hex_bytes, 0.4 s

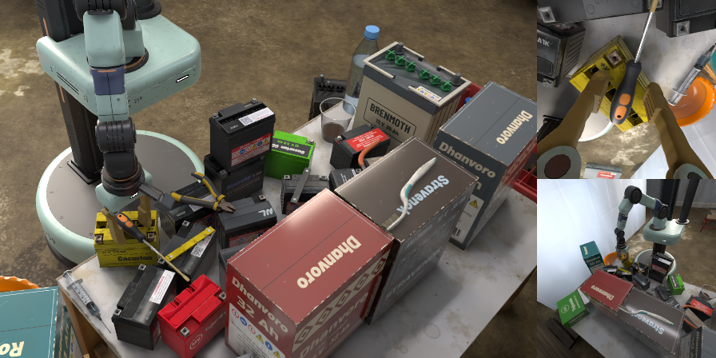R -193 811 650, 0 100 0, -68 0 -74, 42. Camera 915, 5 72 70, 100 -7 0

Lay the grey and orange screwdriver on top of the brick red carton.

80080480C8047F87E2DCC
